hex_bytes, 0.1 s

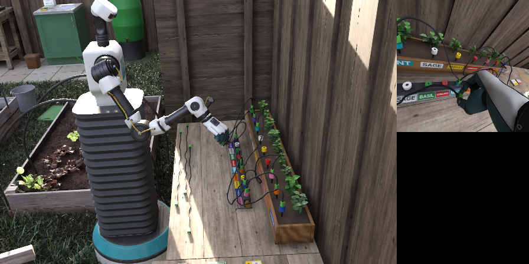R 61 930 1645, 11 99 9, 82 -4 -57, 0, tips 15 37 123, 18 58 125, 6 45 63, -10 43 56, -22 42 51. Base. Camera 1066, -3 47 88, 100 6 0

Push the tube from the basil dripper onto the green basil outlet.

87481F80A8078DF82FFF0800800800800800800800800800800800800800800800800800800
